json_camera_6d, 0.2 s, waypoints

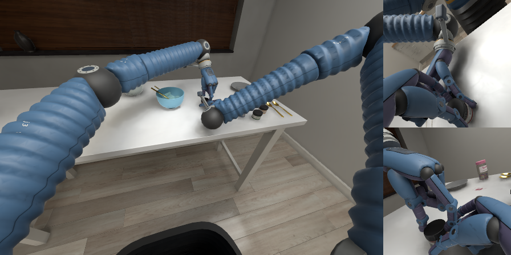R 74 -132 709, -42 -22 88, 87 -37 32, 21, tips 13 18 145, 13 69 142, 6 38 66, -9 36 57. L 75 -159 699, -4 73 68, -51 -60 61, 25, tips 16 -13 144, 15 -69 142, 6 -37 66, -10 -36 58. Camera 378, 4 -76 -65
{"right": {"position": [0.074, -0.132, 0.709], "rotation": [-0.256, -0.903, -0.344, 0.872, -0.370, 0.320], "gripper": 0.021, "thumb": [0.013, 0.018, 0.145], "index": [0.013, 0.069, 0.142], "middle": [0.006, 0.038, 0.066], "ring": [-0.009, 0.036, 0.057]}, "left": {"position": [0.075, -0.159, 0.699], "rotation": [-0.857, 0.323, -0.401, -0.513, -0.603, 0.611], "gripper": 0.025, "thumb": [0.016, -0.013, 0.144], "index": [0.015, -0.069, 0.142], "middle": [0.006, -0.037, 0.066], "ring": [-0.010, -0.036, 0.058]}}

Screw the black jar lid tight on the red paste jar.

{"right": {"position": [0.074, -0.131, 0.710], "rotation": [-0.259, -0.903, -0.342, 0.872, -0.371, 0.320], "gripper": 0.006, "thumb": [0.012, 0.047, 0.144], "index": [0.018, 0.036, 0.129], "middle": [0.006, 0.037, 0.065], "ring": [-0.009, 0.035, 0.057]}, "left": {"position": [0.075, -0.158, 0.700], "rotation": [-0.884, 0.285, -0.371, -0.465, -0.622, 0.630], "gripper": 0.025, "thumb": [0.017, -0.012, 0.144], "index": [0.015, -0.070, 0.143], "middle": [0.006, -0.037, 0.066], "ring": [-0.010, -0.036, 0.058]}}
